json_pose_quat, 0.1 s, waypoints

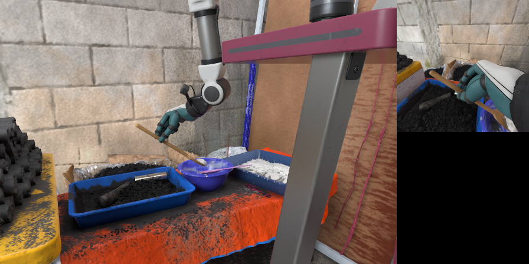R 838 153 204, 16 56 -81, 99 -11 12, 6, tips 15 35 124, 24 56 125, 6 56 126, -10 43 56. Camera 46 496 392, 84 -51 -20, -53 -85 -3
{"arm": {"position": [0.838, 0.153, 0.204], "rotation": [0.160, -0.696, -0.649, -0.262], "gripper": 0.006, "thumb": [0.015, 0.035, 0.124], "index": [0.024, 0.056, 0.125], "middle": [0.006, 0.056, 0.126], "ring": [-0.010, 0.043, 0.056]}}

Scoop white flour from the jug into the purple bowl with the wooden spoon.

{"arm": {"position": [0.839, 0.130, 0.219], "rotation": [0.220, -0.678, -0.625, -0.317], "gripper": 0.000, "thumb": [0.017, 0.055, 0.116], "index": [0.022, 0.048, 0.122], "middle": [0.005, 0.046, 0.121], "ring": [-0.010, 0.042, 0.056]}}
